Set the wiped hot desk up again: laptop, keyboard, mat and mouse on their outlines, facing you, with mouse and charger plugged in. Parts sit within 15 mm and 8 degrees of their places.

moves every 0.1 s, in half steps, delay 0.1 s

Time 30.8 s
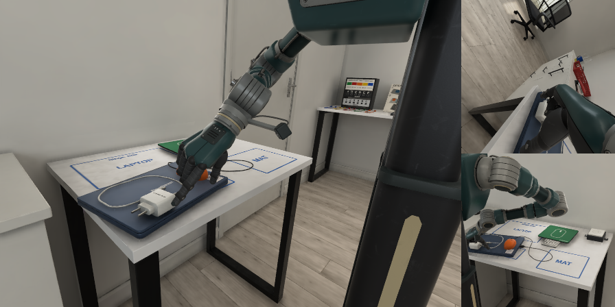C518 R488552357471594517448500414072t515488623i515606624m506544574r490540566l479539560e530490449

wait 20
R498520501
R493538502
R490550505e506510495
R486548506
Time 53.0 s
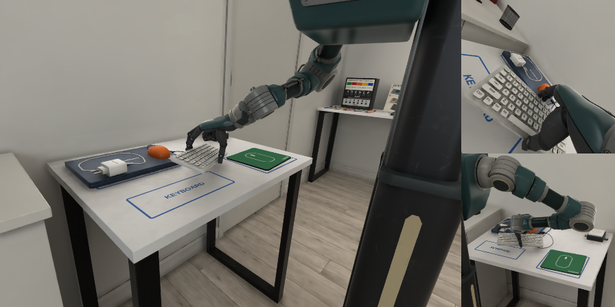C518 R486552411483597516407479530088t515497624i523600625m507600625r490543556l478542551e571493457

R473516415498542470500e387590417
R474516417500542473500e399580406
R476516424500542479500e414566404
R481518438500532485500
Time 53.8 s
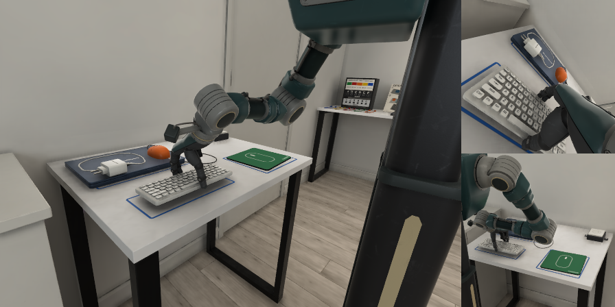C518 R479561388512598515424500565088t515497624i523600625m507600625r490543556l478542551e546514430

R496522493t501530500i499485502m500485500
R497510495t500510501i500495501m500495500
R499504498t500499500i500501500m500501500
Rt500499500i500501500m500501500
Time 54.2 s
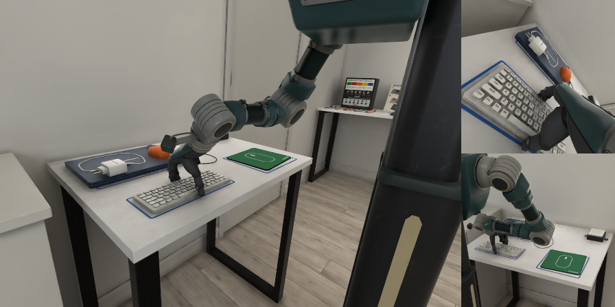C518 R478565387512598515424499565091t515496624i523601625m507601625r490543556l478542551e545515428

R501500498t500499500i500502500m500502500
Rt500499500i500502500m500502500
Rt500495499i500504499m500505500r500499501l500499501
Rt500494499m500504500r500499502
Rr500498506l500499504
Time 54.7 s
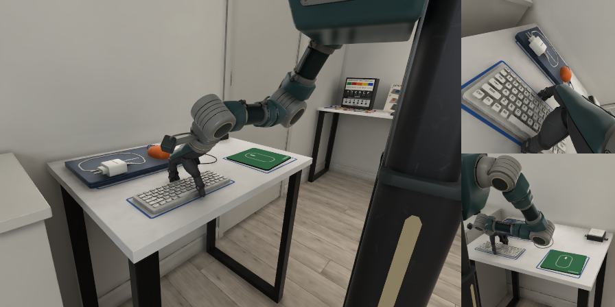C518 R478565387512598515424499564096t515491623i523605624m507605625r490543556l478541551e545515428

Ri501500500r500499504l501497505
Ri500499500r500499507l501498506
Rr500499505l501500503
Rr500499503l500501503
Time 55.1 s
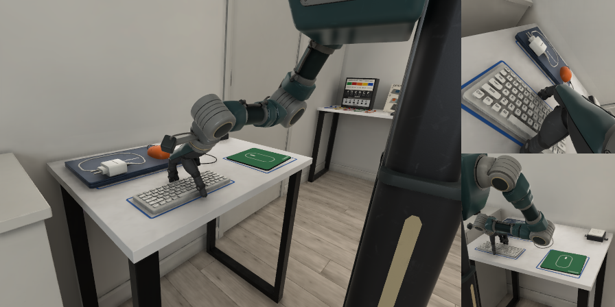C518 R478565387512598515424500564096t515488623i524606624m507607625r490541562l478539556e545515428

Rr500500502l500500502
Rr500500501
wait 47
R500482500
R499466502501502502500t500508501i500493501m500496500
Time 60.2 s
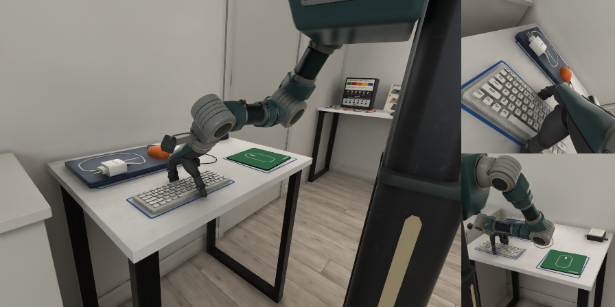C518 R478565387512598515424500564096t515488623i523605624m507607625r490540566l478539559e545515428

R492454512500510508500t500509501i500491501m500494500e492492512
R485454523496518513500t500507501i500493501m500494500
R476458539494528521500m500494500
R471466550492536527500
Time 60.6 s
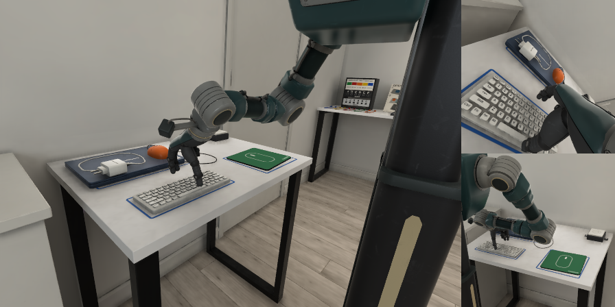C518 R476556391506599512429496571087t515496624i523597625m507600625r490540566l478539559e545514430

R469470556491540531500
R467470555491542531500
R467470557493544531500e505498504
R464474558493546529500e496498499
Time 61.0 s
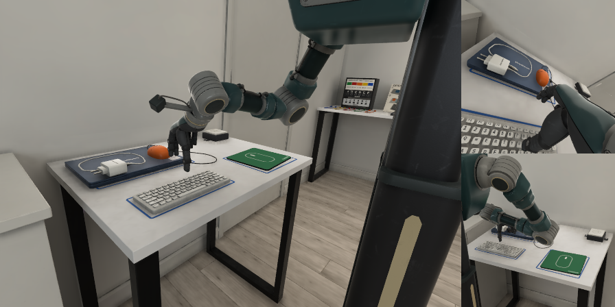C518 R469550402488599507454488588085t515497624i523597625m507597625r490540566l478539559e548514431

R462476560493546525500
R459480561492548521500
R459484561492550519500
R457488562494550515500
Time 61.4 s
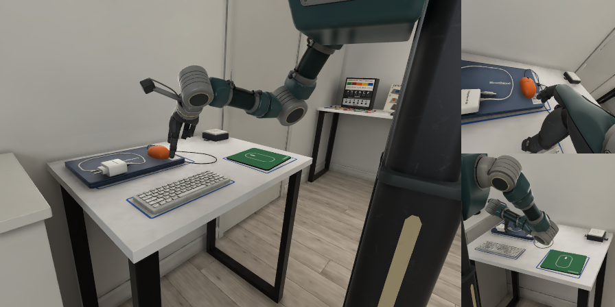C518 R460545415474596508487488598085t515497624i523597625m507597625r490540566l478539559e545515429

R457492562495552511500e454496480
R456492564493552508500
R457496562493552504500
R458498558493548502500
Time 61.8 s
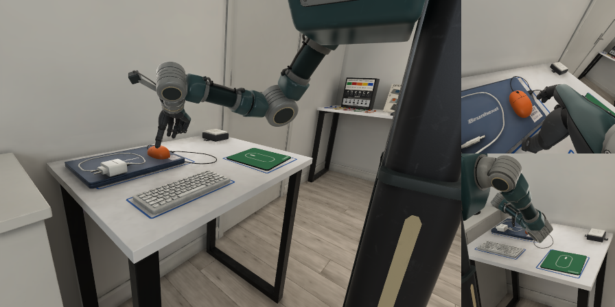C518 R453544427471595513519493598085t515497624i523597625m507597625r490540566l478539559e538514425

R464500550494542500500
R472498540496534501500
R482498526498524501500
R489498516498514501500
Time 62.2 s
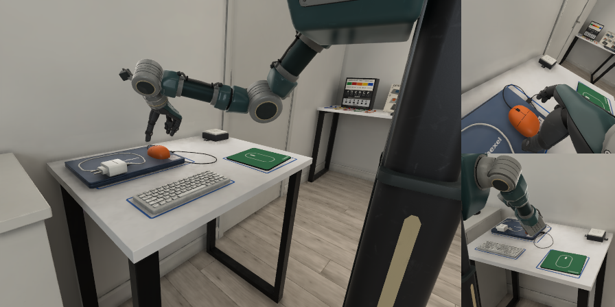C518 R445544438475595516547498588085t515497624i523597625m507597625r490540566l478539559e526511421

R496498507500506500500
hold
hold
hold
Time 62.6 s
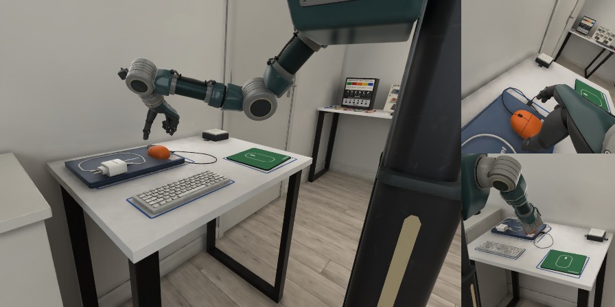C518 R444544440476596517553498585085t515497624i523597625m507597625r490540566l478539559e523509420

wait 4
R502516499500502500500
R500532500e501502498
R500546500500502500500e502504494
R500548500e500504492
